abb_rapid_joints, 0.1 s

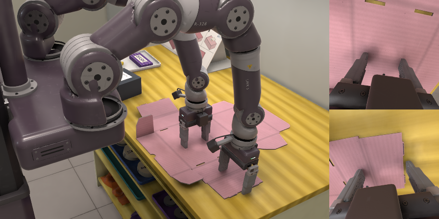R joints 8 57 26 86 14 14 -22, 429 -225 17, -4 6 -100, 2 -100 -7, 94. L joints -28 64 18 79 0 18 -62, 435 -11 15, 0 0 -100, -100 -1 0, 70. Torso joints 786. Base. Camera -152 -862 737, 42 75 -51, 87 -49 -1
T_ROB_R: MoveAbsJ [7.6,57.1,26.0,86.0,14.0,14.0,-22.4], vmax, fine, tool0;
T_ROB_R: g_MoveTo 93.6;
T_ROB_L: MoveAbsJ [-28.0,64.5,17.7,79.4,0.4,18.3,-62.1], vmax, fine, tool0;
T_ROB_L: g_MoveTo 69.8;
Set_torso [785.6];
Set_base [0.0,0.0,0.0];

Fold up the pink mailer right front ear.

T_ROB_R: MoveAbsJ [7.2,57.9,25.8,85.3,13.9,14.2,-21.9], vmax, fine, tool0;
T_ROB_R: g_MoveTo 94.0;
T_ROB_L: MoveAbsJ [-27.8,65.9,17.6,78.3,1.0,18.2,-62.5], vmax, fine, tool0;
Set_torso [784.6];
Set_base [-0.1,-0.1,0.0];
